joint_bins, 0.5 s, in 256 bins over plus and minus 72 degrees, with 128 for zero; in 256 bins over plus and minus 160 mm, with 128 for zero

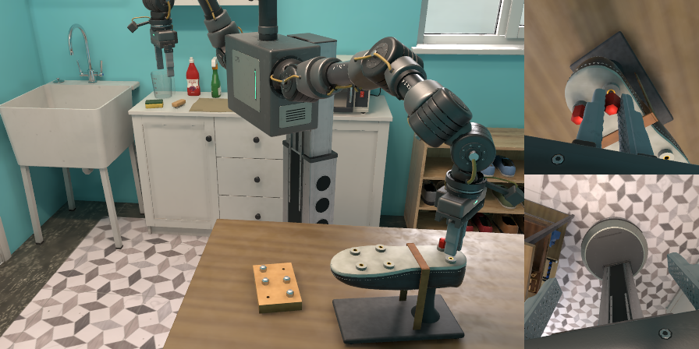R joints 159 7 -122 113 -40 54 -159, 382 -63 398, 0 0 -100, 0 -100 0, 110. L joints 11 112 -65 46 -64 51 154, 89 883 201, 0 0 -100, 94 35 0, 15. Torso joints 739. Camera 765 1437 726, -39 -82 -42, -90 44 -1

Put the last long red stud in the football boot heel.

128 128 128 128 128 128 128 255 130 126 127 128 128 126 128 22 128
